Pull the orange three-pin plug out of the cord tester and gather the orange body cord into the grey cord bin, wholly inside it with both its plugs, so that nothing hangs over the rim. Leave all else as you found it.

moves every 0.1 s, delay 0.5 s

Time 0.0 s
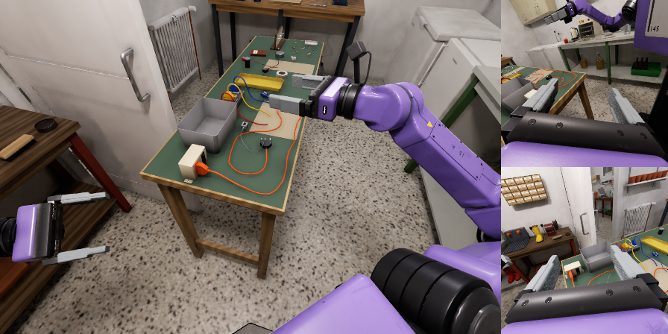C548 R516565367419517556557498582094e617594287 L426601304594517529521540411094e373553213

hold
B500500503
B500500511
B500500522
L499500499 B500500534
R498500500 B500500544
B500500553
R498500500 L499500499 B500500561
B500500569
R499499499 B500500575
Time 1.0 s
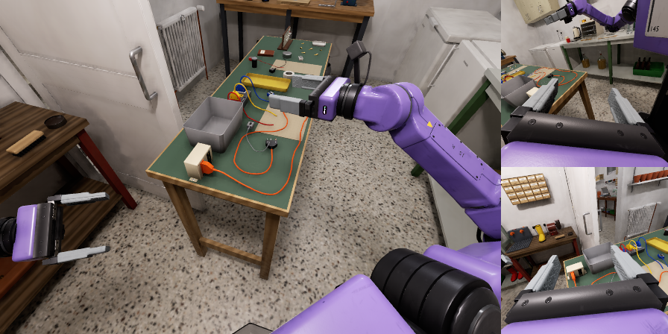C548 R516565367419517556557498582094e617594287 L426601304594517529521540411094e373553213

R499499499 L499500499 B500500579
R499499499 B500500582
B500500583
B500500583
B500500581
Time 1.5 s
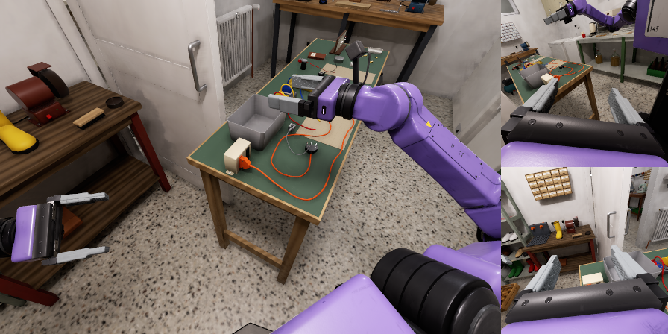C548 R515565367419517556557498582094e617593287 L426601303594517529521540411094e373553212

B500500577
B500500572
B500500566
B500500558
R501500500 B500500549
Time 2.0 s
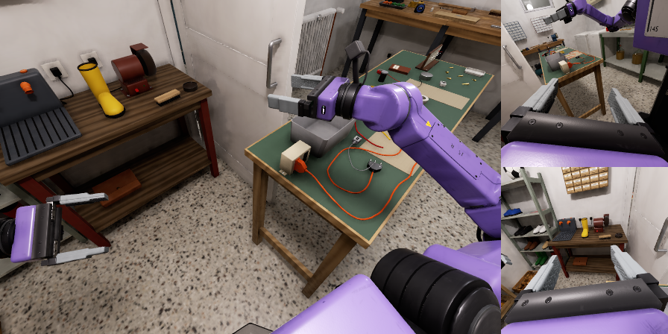C548 R515565367419517556557498582094e617593288 L426601303594517529521540411094e373553212

L501500501 B500500539
R502500500 B500500529
B500500518
R502500500 B501500507
R502500500 L501499501 B506500495
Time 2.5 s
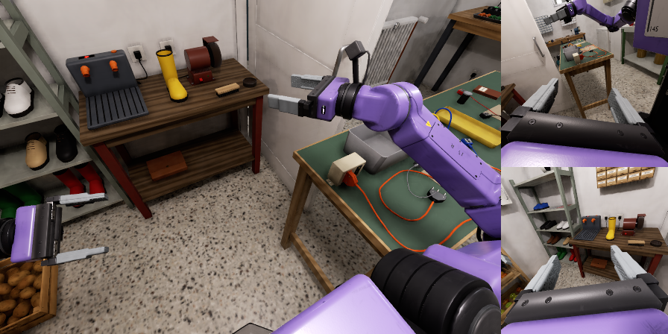C548 R515565367419517556557498582094e617593288 L426601303594517529521540411094e373553212

L501500501 B514500484
B525499473
R500502504 B535499462
R500502504 L500501504 B544498454
B551498446
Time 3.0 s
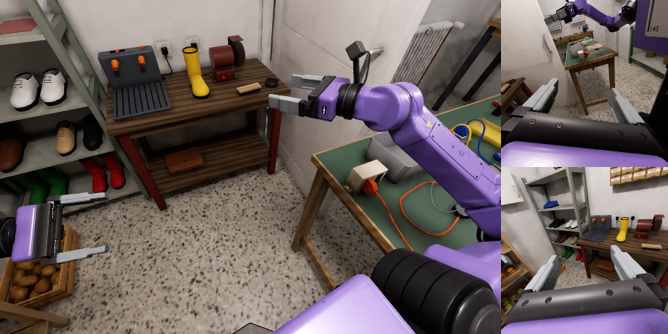C548 R516565367419516556557498582094e617594288 L426601304594517529521540411094e373553213

B558497439
L501500501 B563496433
R501501501 B567495428
L501501502 B570495426
B572495426
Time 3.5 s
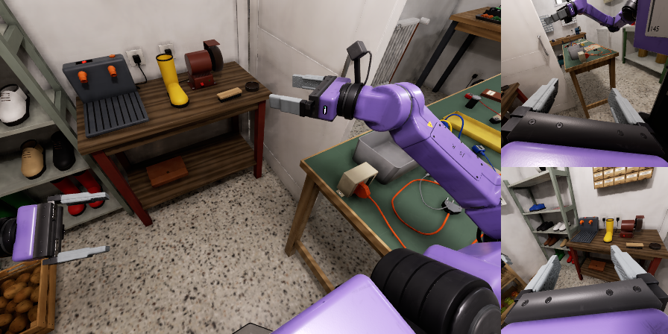C548 R516565367419517556557498582094e617594287 L427601304594517529521540411094e373553213

B572495426
B570495427
B566495431
B561496436
B555497443
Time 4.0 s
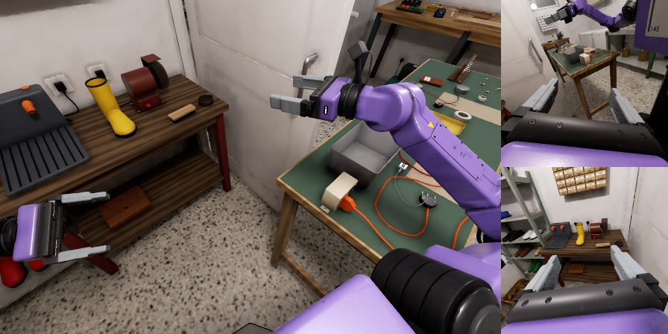C548 R516565367419517556557498582094e617594287 L427601304594517529521540411094e373553213

B548497451
L500499498 B540498458
R500499499 B531498468
B522499479
B511499490
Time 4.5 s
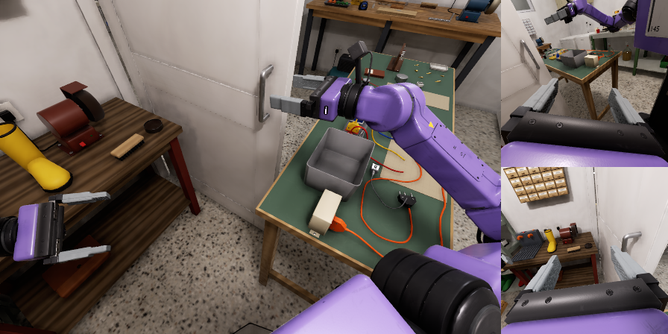C548 R516565367419517556557498582094e617594286 L427601304594517529521539410094e373553213

R499498497 L500499497 B503499494
B499499485
R501498497 B499499469
B500499454
B500499444
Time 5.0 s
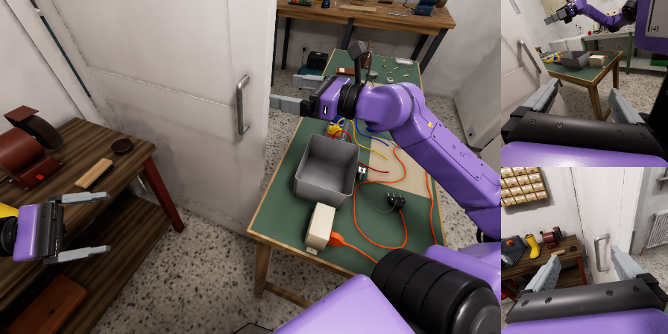C548 R516565367419517556557498582094e617594286 L427601303594517529521539410094e373553212

R502501501 L501500502 B500499435
B500499428
R502499498 L501499499 B500499423
B499499422
B499499423
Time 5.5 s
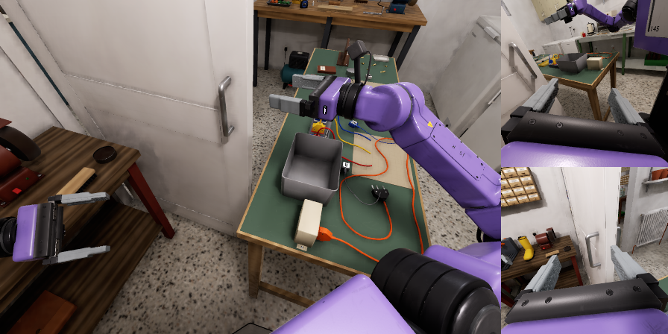C548 R516565367419517556557498582094e615594289 L427601304594517529521539410094e373553209

B500499426
B500499432
R499500500 B499499442
B499499453
B499499464
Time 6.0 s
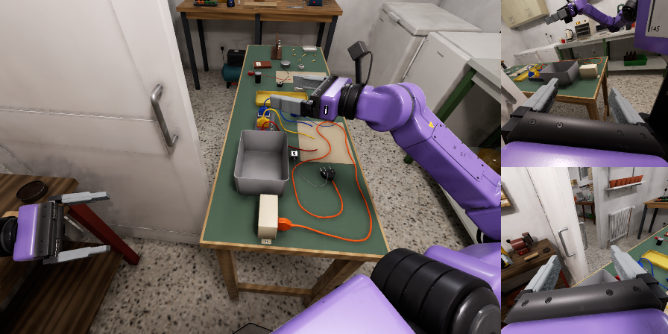C548 R516565367419517556557498582094e615594290 L427601304594517529521540410094e373553209

R498500500 L499500499 B499499478
R498500500
R497500500 L498500499
hold
L499500499
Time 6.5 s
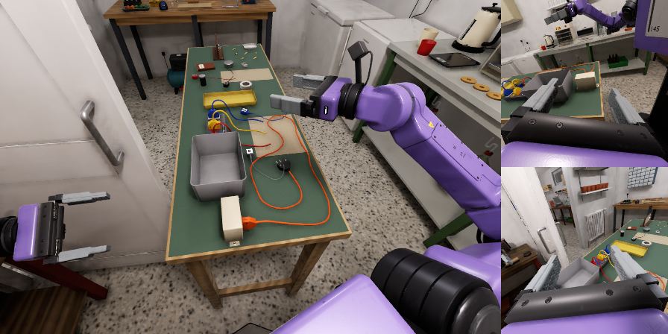C548 R516565367419516556557498582094e617594287 L427601304594517529521540411094e373553213

hold
hold
hold
hold
R499503497500499499500 B500500500
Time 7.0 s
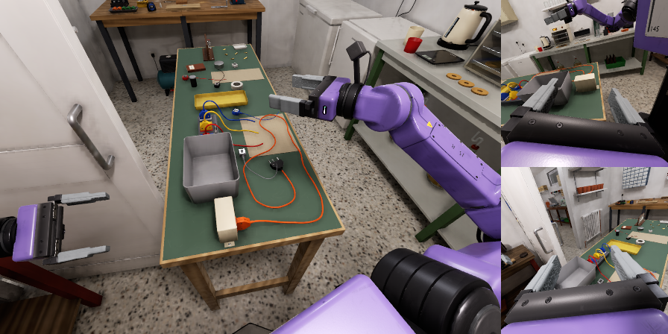C548 R516565367419517556557498582094e617594287 L426601304594517529521540411094e373553213

R498508494499497498496
R496517488499494495500
R494525483498491492496
R492534476497487489500
R491540471497485487496
R490545467496483486500
R490547466496483486495
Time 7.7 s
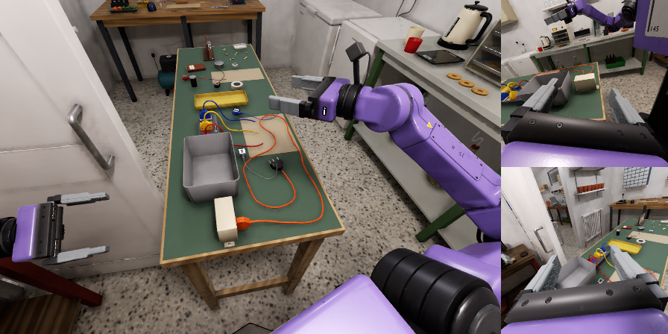C548 R515567366418519554555497584090e617594287 L426601304594517529521540411094e373553213

R490547465496482485500
R490548465496482485496
R491548465496482485500
R491547466496482485496
R492547466496482485500
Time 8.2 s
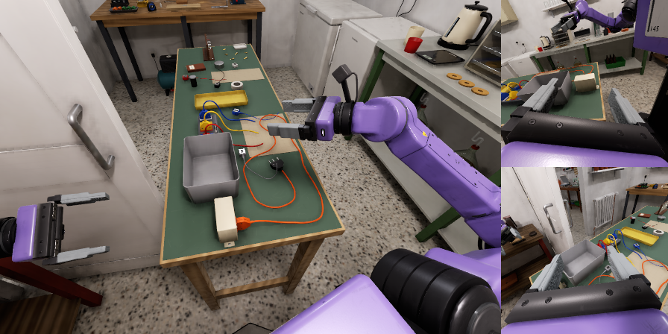C548 R512581356414533539539493592076e617596283 L426601304594517529521540411094e373553213

R492547466496482485495
R493547466496482485500
R493546466496483486497
R494541469497484487500
R495536474497487488500
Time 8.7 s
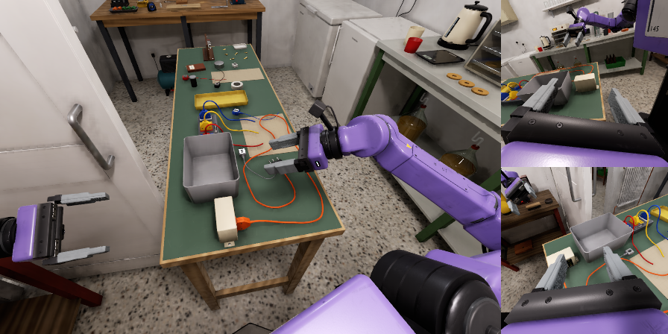C548 R508600342416552515513492599069e618594284 L426601304594517529521540411094e373553213

R497526481498490491500
R498518487498493494500
R499510492499496497500
hold
hold
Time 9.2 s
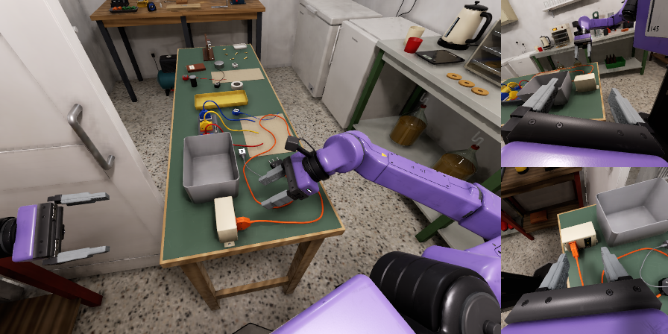C548 R505620328428569492486498599061e617588290 L426601304594517529521540411094e373553213

hold
hold
R497503500501500497495
R493508499501500494491
R485516497502500489500
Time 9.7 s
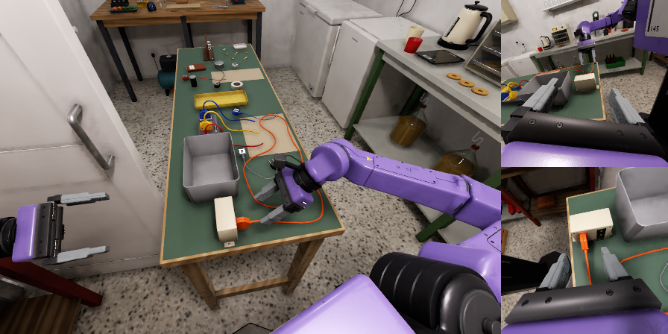C548 R505625324432572486480500598061e617585293 L426601304594517529521540411094e373553213

R480523496503501486496
R476528496503501485500
R476530496503501486496
R480527496502500490500
R485522496502500494496
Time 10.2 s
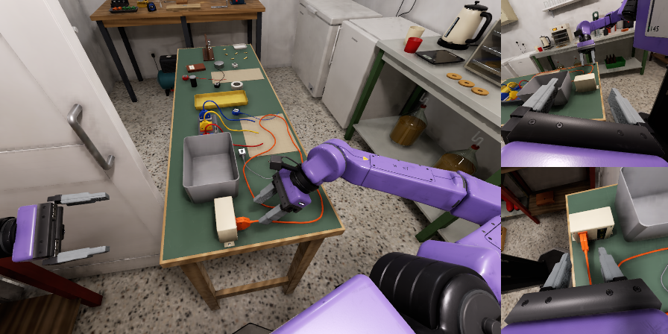C548 R503627324436576487480500598052e615582298 L426601304594517529521540411094e373553213

R490516498
R494510499
R497506499
R498503499500500500460
R499501500
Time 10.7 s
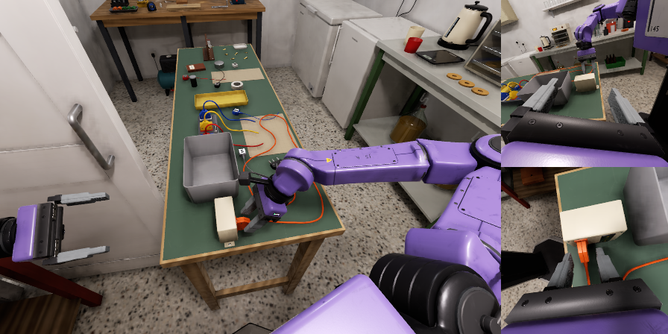C548 R494639322451587490481500598040e602569316 L426601304594517529521540411094e373553213

hold
hold
hold
hold
R502500500
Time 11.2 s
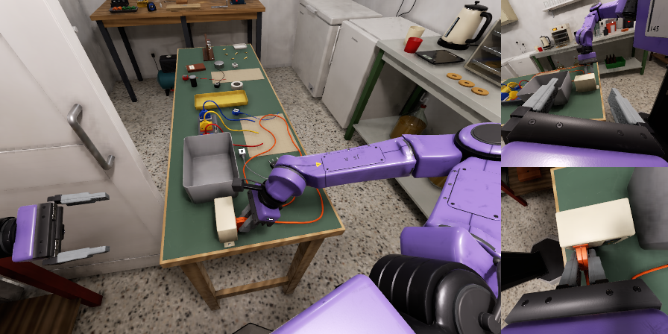C548 R492641322451587491481500598018e599567318 L426601304594517529521540411094e373553213

R506500501
R513500502
R521500504
R528500505
R535500506 L506498501
R536500506
R527499505499501501500 L509498502
hold
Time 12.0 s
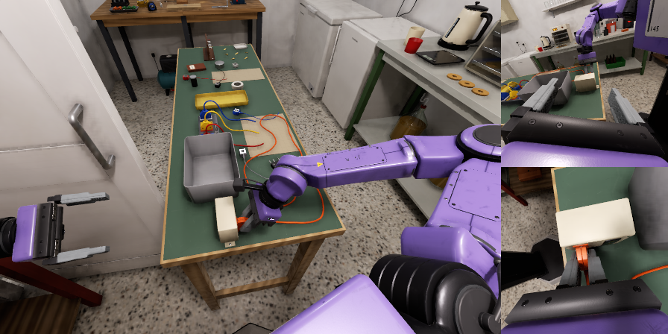C548 R494641322451587491480500598018e602569316 L427601304594517529521540411094e375553213

L494502498
R496500500 L494501498
R499500500
hold
hold
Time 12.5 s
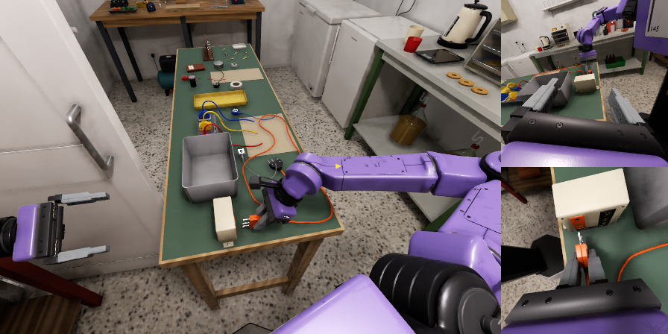C548 R502641324451586491481500598018e607576307 L426601304594518529520540411094e371553213

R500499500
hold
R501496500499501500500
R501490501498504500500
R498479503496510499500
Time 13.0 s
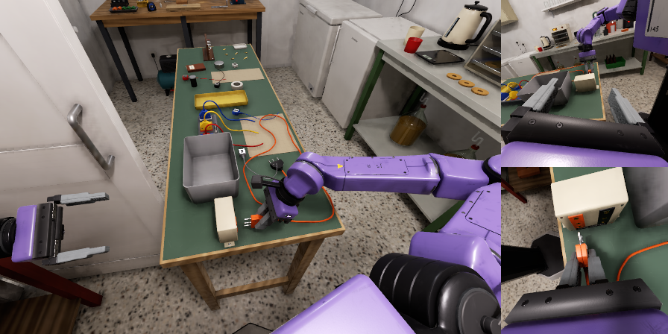C548 R503641324451587491481500598018e609575307 L426601303594517529521540411094e373553212

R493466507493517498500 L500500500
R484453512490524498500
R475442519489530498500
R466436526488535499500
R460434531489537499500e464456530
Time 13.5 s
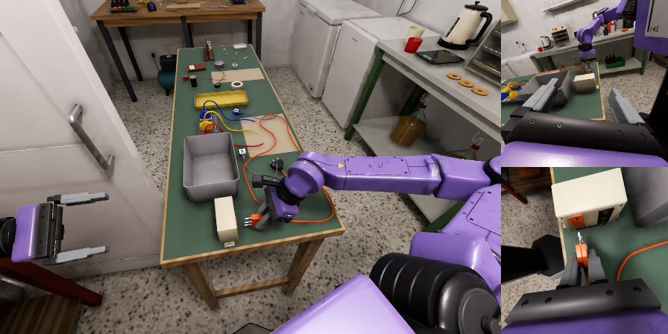C548 R504639324451587491484501599019e610576306 L426601303594517529521540411094e373553212

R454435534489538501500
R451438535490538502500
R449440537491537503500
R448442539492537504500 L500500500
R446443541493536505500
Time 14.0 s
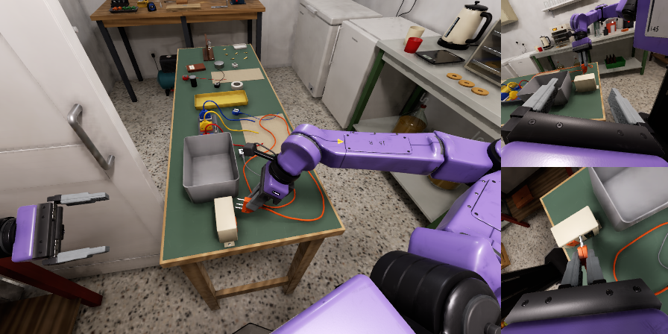C548 R494616332452587498526516595014e602564314 L426601303594517529521540411094e373553213

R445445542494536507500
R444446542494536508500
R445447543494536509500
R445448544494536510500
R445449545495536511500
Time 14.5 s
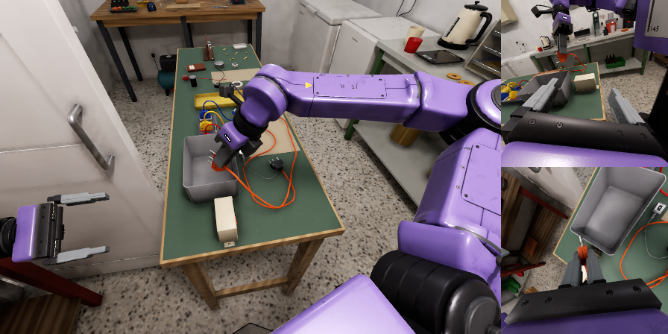C548 R476594346452587510565528570014e582546323 L426601303594517529521540411094e373553213

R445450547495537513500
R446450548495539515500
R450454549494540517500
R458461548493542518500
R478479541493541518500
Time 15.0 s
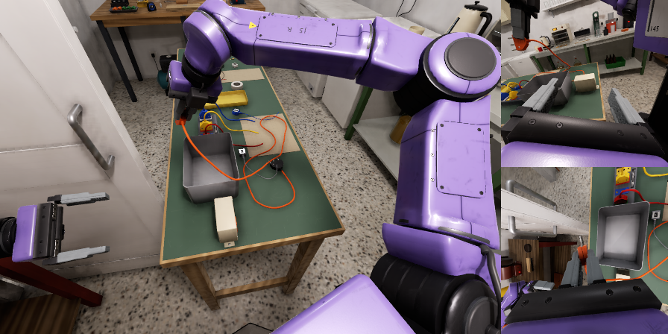C548 R453573363452584526587541528014e556535324 L426601304594517529521540411094e373553213

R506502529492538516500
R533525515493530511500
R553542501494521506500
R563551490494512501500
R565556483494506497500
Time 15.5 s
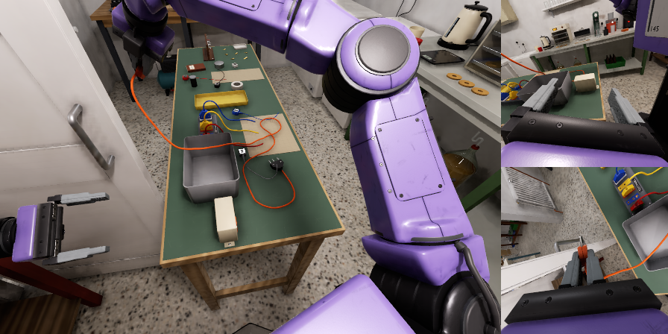C548 R432554381455578543578558476014e527533319 L426601304594517529521540411094e373553213

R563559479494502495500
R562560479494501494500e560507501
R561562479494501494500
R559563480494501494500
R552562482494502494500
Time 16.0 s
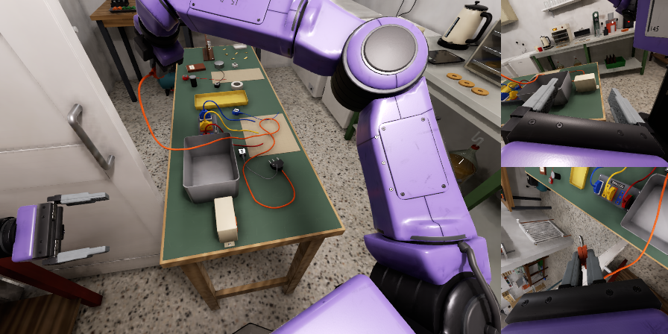C548 R446566384462577551557563447014e546532323 L426601303594517529521540411094e373553213

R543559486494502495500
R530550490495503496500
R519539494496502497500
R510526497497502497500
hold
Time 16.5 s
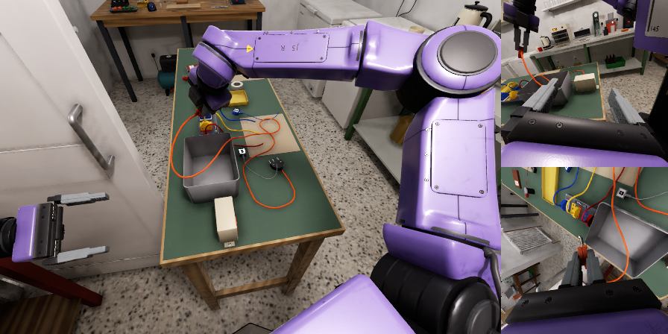C548 R471590376468583546560555442014e569537324 L426601304594517529521540411094e373553213

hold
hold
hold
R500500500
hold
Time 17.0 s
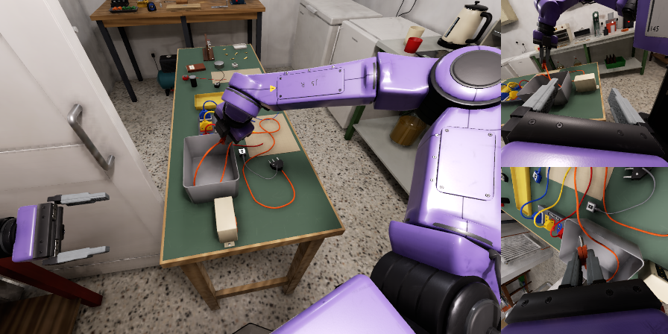C548 R481608373474587542560549437014e573541325 L426601303594517529521540411094e373553213

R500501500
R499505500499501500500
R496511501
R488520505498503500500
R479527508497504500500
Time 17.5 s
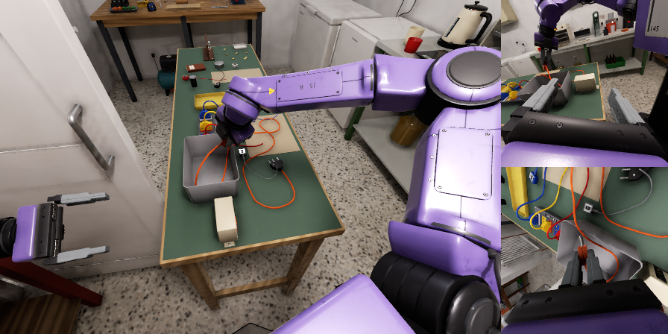C548 R481608373475587542561548437014e573541325 L426601304594517529521540411094e373553213

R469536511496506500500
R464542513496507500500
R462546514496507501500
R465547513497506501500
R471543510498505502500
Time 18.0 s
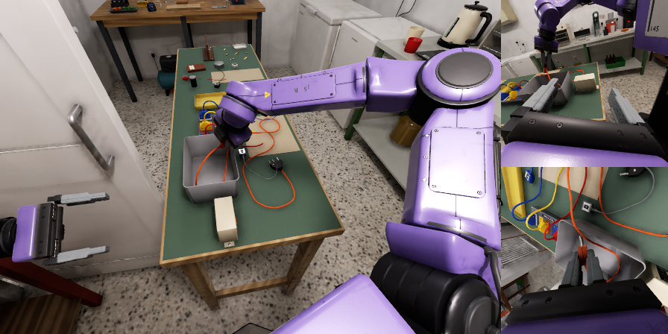C548 R477615375476588540558546433014e568543327 L426601304594517529521540411094e373553213

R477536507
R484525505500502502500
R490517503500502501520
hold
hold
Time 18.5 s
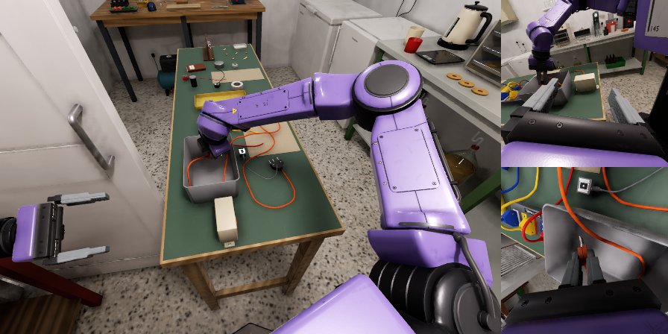C548 R464631379480590538553543426014e550551333 L426601303594517529521540411094e373553213

hold
R500500500
hold
hold
hold
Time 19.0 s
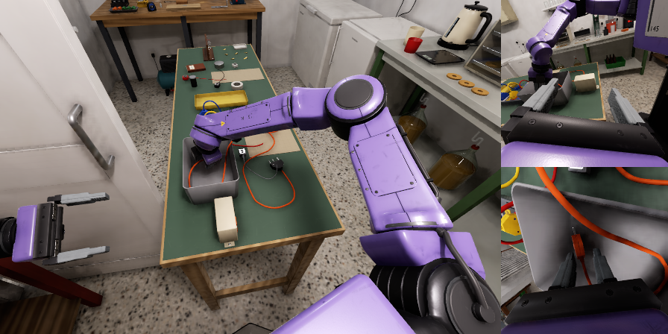C548 R460638381479590538550543425034e544556334 L426601304594517529521540411094e373553213

R500494500
R501485499
R502470497
R503456495500499500500
R503440493500498500500
R504427492501497499500
R505419491501495498500
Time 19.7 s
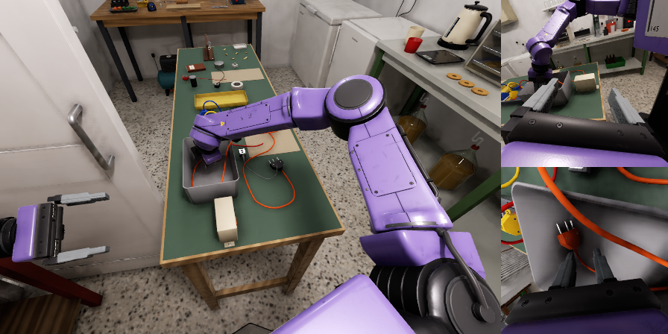C548 R460636381479590538550543425034e544555334 L426601303594517529521540411094e373553213

R509418489503491496500
R521425484506481494500
R536437477511471492500e551473477
R548452473516463490500
R555464470519460490510
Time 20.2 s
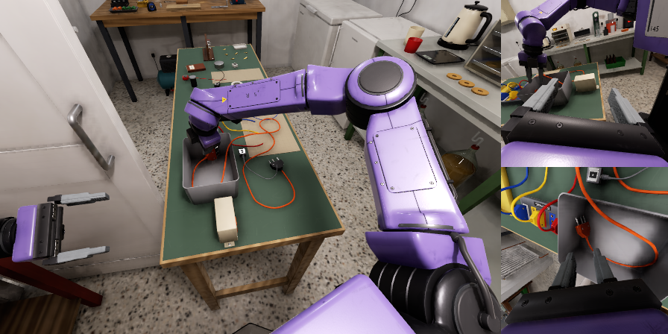C548 R461613378479590538552544427034e550544330 L426601304594517529521540411094e373553213

R557474469520459489500
R555481470521460488510
R549486472520464488500
R542490476518470489506e556537480
R532493481514478491500e541536487
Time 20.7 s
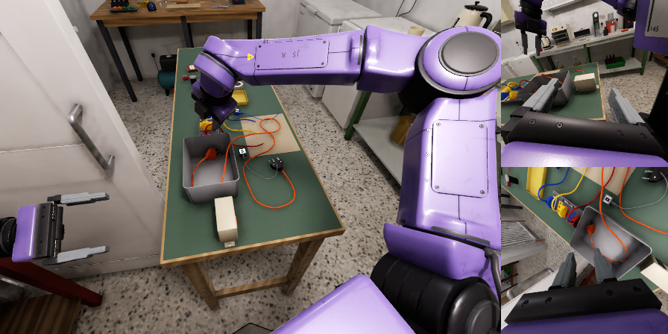C548 R475588370472586543579546460044e570535322 L426601304594517529521540411094e373553213

R523496487510485494500e527531492
R513498493506491496500e515520496
Re507510498
hold
hold
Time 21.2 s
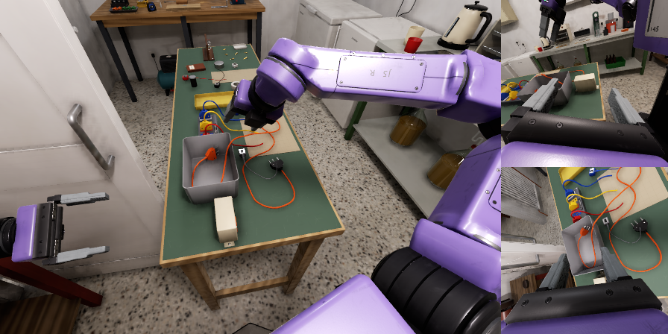C548 R494582360461578550592538513060e597546312 L426601304594517529521540411094e373553213

hold
R501502504498503501500
R502503508496507504497
R504506516492513507500
R506509524489519511500
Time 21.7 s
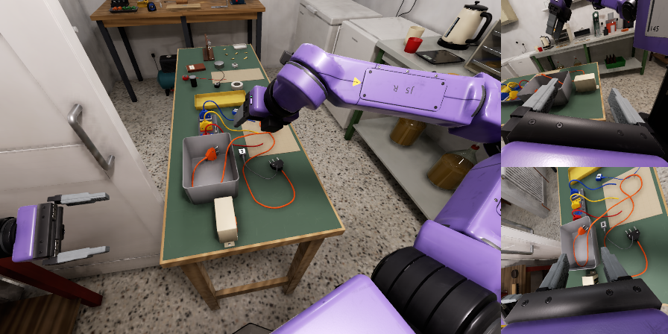C548 R497582358460576551592534522060e601551311 L426601304594517529521540411094e373553213

R509513532485526515500
R511516539482531518500
R512518543480535519500
R512519545480537520500
R512520545480538519500
R513520546481539519497
